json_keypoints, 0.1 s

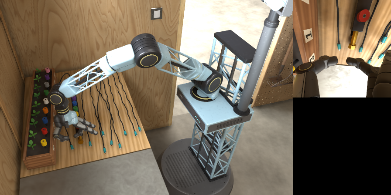R 842 8 964, -4 15 -99, -100 -1 4, 21, tips 0 -23 158, 30 124 157, 0 21 160, -30 125 157. Base. Camera 822 1015 2073, -28 -70 -66, -93 36 2
{"arm": {"points": [846.6, -9.6, 1082.7, 862.4, 8.2, 963.3, 821.0, 7.7, 964.9], "thumb": [0.0, -23.4, 157.8], "index": [30.3, 124.4, 157.3], "middle": [0.0, 21.4, 160.0], "ring": [-30.3, 124.7, 156.8]}, "base": [0.0, 0.0, 0.000]}

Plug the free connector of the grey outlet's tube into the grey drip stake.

{"arm": {"points": [846.5, -9.1, 1073.5, 862.7, 9.5, 954.3, 821.5, 9.0, 955.7], "thumb": [0.0, -23.1, 158.1], "index": [30.3, 123.9, 157.6], "middle": [0.0, 21.5, 159.9], "ring": [-30.3, 125.3, 156.7]}}
